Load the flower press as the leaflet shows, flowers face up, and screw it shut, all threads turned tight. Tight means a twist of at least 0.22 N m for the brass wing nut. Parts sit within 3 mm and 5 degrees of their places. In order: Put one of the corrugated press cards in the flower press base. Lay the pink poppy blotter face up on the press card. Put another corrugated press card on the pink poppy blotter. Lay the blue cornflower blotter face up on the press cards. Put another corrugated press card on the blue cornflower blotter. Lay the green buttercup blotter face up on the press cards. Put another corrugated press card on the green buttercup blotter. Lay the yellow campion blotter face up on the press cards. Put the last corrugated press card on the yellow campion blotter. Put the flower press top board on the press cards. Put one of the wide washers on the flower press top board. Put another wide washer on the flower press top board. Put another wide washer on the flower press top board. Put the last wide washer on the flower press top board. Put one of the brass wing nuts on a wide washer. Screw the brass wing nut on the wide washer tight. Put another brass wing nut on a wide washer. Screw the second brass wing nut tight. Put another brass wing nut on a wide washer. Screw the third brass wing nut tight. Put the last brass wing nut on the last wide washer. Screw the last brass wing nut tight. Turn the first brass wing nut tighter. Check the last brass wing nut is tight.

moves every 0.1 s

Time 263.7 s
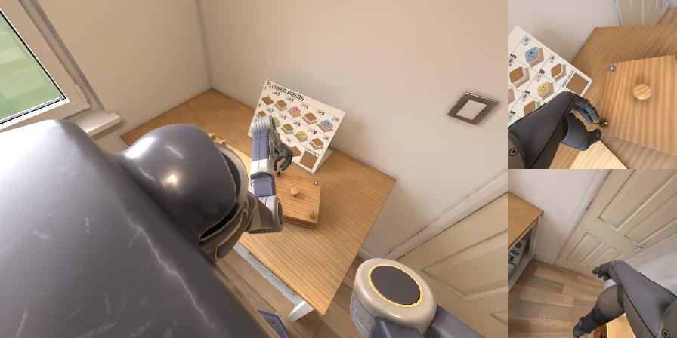C550 R611612229500600500585500552096t515488623i521606624m504606625r487607622l472604602e542587263 L522667395483598490416480450016t515468624i524438625m506437625r490460566l479461560e501622316 E558550

L497499499500447500500
L497499498500449501500e508507475
L498499497500450501500
L499499497500450500500
L498499498501450500500
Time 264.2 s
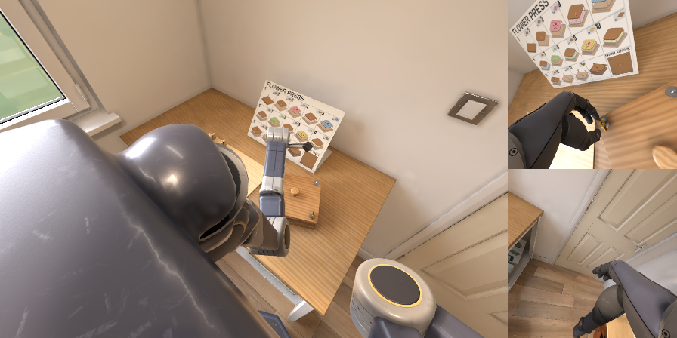C550 R611612229500600500585500552096t515488623i521606624m504606625r487607622l472604602e542587263 L521667394499598480494480402016t515468624i524438625m506437625r490460566l479461560e505625304 E558550

L498499497501450500500
L499499497500449500500
L500499497500447500500
L500499496500447500500
L500500496500447500500
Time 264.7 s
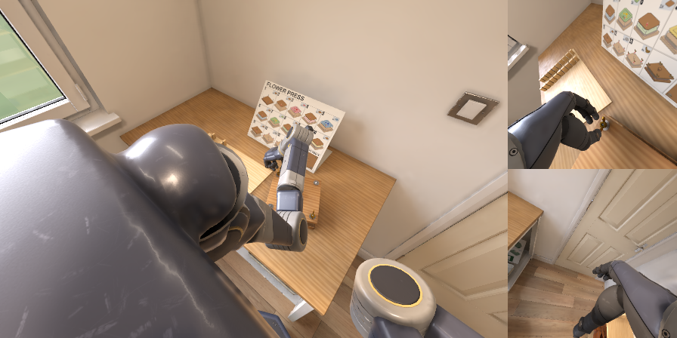C550 R611612229500600500585500552096t515488623i521606624m504606625r487607622l472604602e542587263 L521667393516598488578480441016t515468624i524438625m506437625r490460566l479461560e514620305 E558550

L500502497500451500500
L500507498500470500500
L499512498500493500500
L499510499500521500500
L499506501500543500500
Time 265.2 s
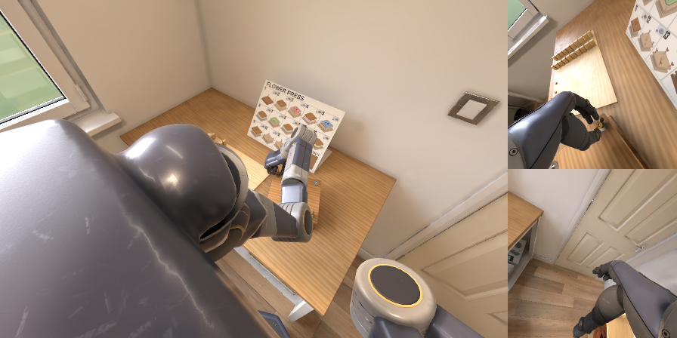C550 R611612229500600500585500552096t515488623i521606624m504606625r487607622l472604602e542587263 L521672393517598490586480452016t515468624i524438625m506437625r490460566l479461560e517617309 E558550

L499502501500552500500
L500499501500553500500e482515485
L500499501500552500500
L500500501500552500500
L500499501500551499500i499501500
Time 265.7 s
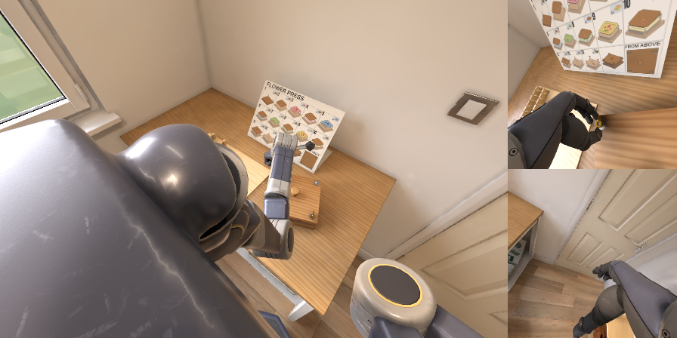C550 R611612229500600500585500552096t515488623i521606624m504606625r487607622l472604602e542587263 L521672394503598480516480403017t516469624i524437625m506437625r490460566l479461560e506625302 E558550

L501499501500549499500t498499500
L502499500500549499500
L502499499500550499500
L502499499500551499500t498499500i500502500
L502499499500552499500
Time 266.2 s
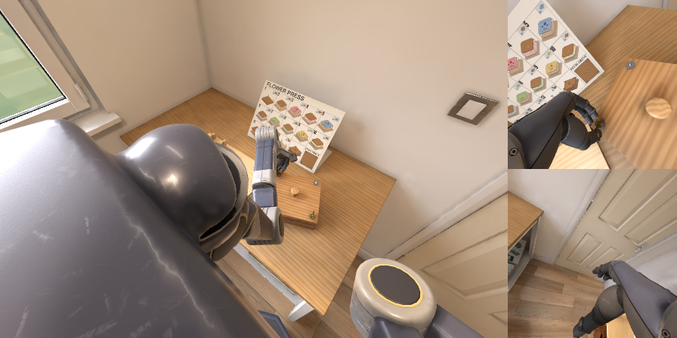C550 R611612229500600500585500552096t515488623i521606624m504606625r487607622l472604602e542587263 L522672395484598487424480438017t515469625i523437626m506437625r490460566l479461560e502624310 E558550

L502499498500553499500
L502499497500554500500t498499499
L501499497500554500500
L500499496500553499500t499499499i501502499
L500499496500553499500
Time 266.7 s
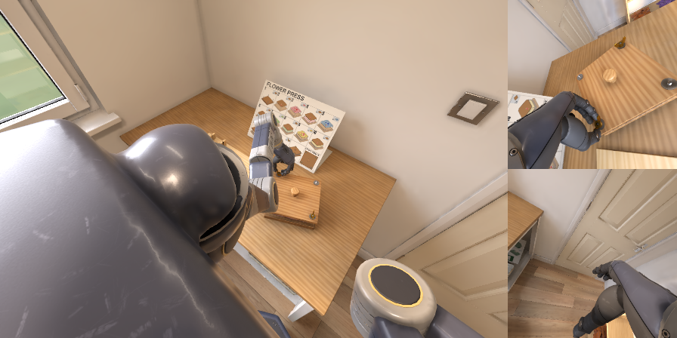C550 R611612229500600500585500552096t515488623i521606624m504606625r487607622l472604602e542587263 L523672394481598506407480532016t514468624i524438625m506437625r490460566l479461560e499616327 E558550

L500498496500546500500t500499500
L499495498501508500500t501500500e504495504
L498491500501468500500
L498488500500450500500
L498487501500447500500i499500500
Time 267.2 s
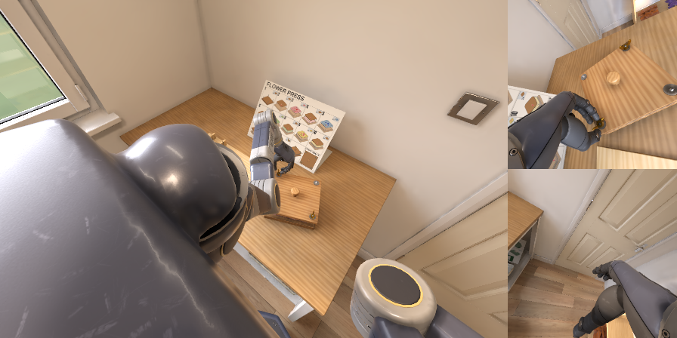C550 R611612229500600500585500552096t515488623i521606624m504606625r487607622l472604602e542587263 L522669395480598501402480507015t514468624i524439625m506437625r490460566l479461560e500616326 E558550

L498491501501447500500
L498496500501447500500i500499500
L498498500500447500500
L497499499500447500500e507510473
L497499498500449500500
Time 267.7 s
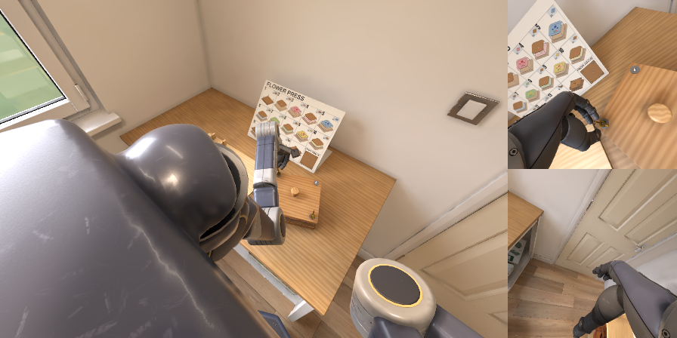C550 R611612229500600500585500552096t515488623i521606624m504606625r487607622l472604602e542587263 L521667394488598484442480421016t514468624i524438625m506437625r490460566l479461560e502624310 E558550

L498499498500450500500
L498499498500450500500
L498499497500450500500
L499499497500450500500
L499499497500449500500
